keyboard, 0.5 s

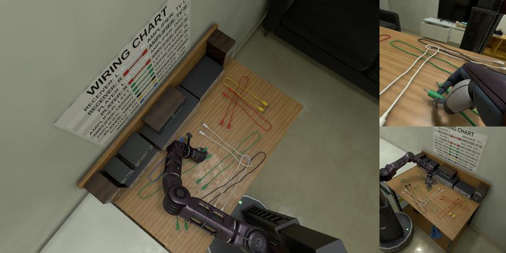R 69 1205 173, 32 87 38, 76 0 -65, 2, tips 13 29 104, 14 49 105, 5 37 56, -8 33 50, -18 33 45. Base. Camera 1240, 0 97 24, 100 0 0

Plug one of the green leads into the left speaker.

> r4 w1 x2 middle 0 0 -1 ring 0 2 -2 little -1 2 -2
